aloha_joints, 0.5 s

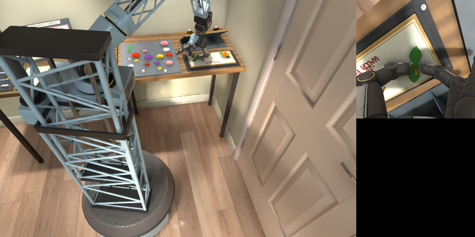R joints 47 56 19 92 -17 36 -93, 670 -377 823, 4 9 -100, 31 94 9, 19, tips 0 -22 158, 30 122 159, 0 20 160, -30 123 159. Torso joints 562. Camera -615 -398 1691, 65 7 -75, 11 -99 0
[0.815, 0.977, 0.325, 1.608, -0.304, 0.626, -1.625, 0.12, 0.000, -0.022, 0.158, 0.030, 0.122, 0.159, 0.000, 0.020, 0.160, -0.030, 0.123, 0.159, 0.562]

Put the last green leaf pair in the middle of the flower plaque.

[0.813, 0.908, 0.342, 1.641, -0.289, 0.662, -1.612, 0.12, 0.000, -0.023, 0.158, 0.030, 0.124, 0.157, 0.000, 0.020, 0.160, -0.030, 0.124, 0.157, 0.562]
